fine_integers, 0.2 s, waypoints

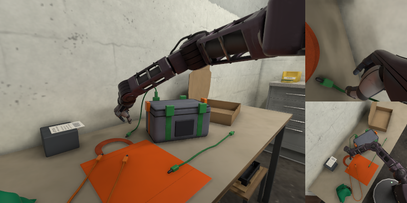R 451 -620 70, -27 -42 -87, 84 -54 0, 17, tips 12 19 104, 13 59 105, 6 37 62, -8 33 56, -18 33 50. Base. Camera 281 26 314, 7 -97 -22, -100 -8 1
45070,-61986,7038,24681,13543,-6563,1653,1221,1908,10445,1294,5937,10545,565,3705,6207,-844,3340,5565,-1814,3300,5023,0,0,0

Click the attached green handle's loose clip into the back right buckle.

44745,-61643,5950,23873,14672,-6450,1640,1233,1881,10448,1293,5925,10546,559,3720,6185,-848,3332,5563,-1794,3302,5031,-6,3,3
